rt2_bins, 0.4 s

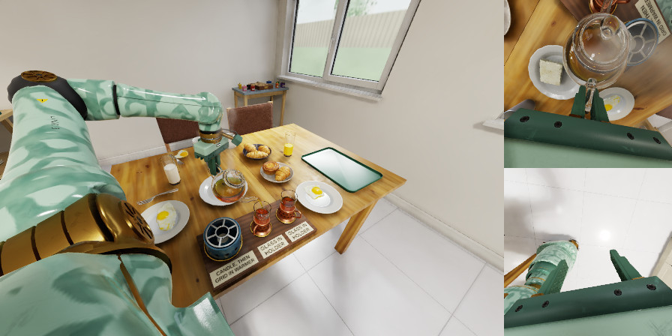R 358 -400 234, 1 1 -100, 12 -99 -1, 78. L 373 498 215, -2 3 -100, -95 -31 1, 10. Base. Head 48 36. Camera 156 65 564, 54 60 -59, 74 -67 0

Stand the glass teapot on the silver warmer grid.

0 128 128 128 128 128 128 73 125 133 109 98 117 129 255 128 128 128 128 128
